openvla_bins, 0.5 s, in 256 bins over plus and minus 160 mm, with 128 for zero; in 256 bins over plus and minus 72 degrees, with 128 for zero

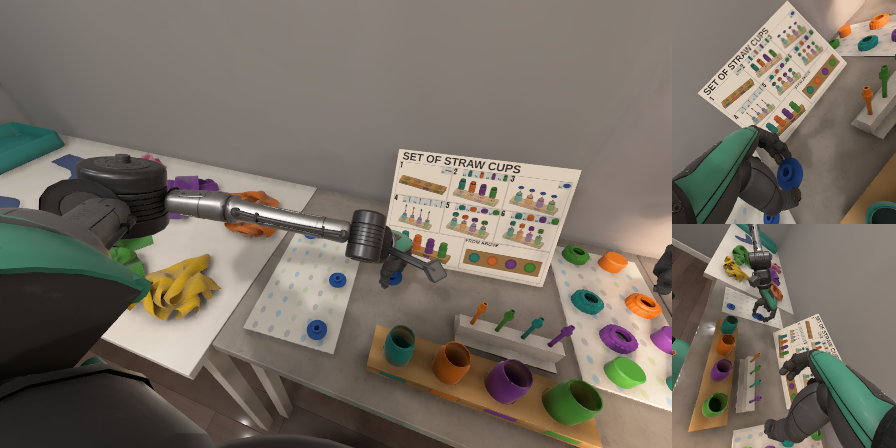R 441 93 319, 2 71 71, -64 -53 55, 65, tips 15 7 125, 24 87 126, 7 86 125, -10 40 66, -21 39 60. L 119 104 580, 2 72 69, -58 58 -58, 40, tips 15 -16 124, 24 -71 126, 6 -71 126, -10 -42 58, -22 -41 53. Base. Head 28 42. Camera 613, -1 -73 -69

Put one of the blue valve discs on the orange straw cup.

128 128 128 128 128 128 172 128 128 128 128 128 128 128 128 128 128 128 128 128 128 128 177 170 63 128 128 128 68 128 128 128 128 128 128 128 128 128 128 128 128 128 128 128 128 128 128 128 128
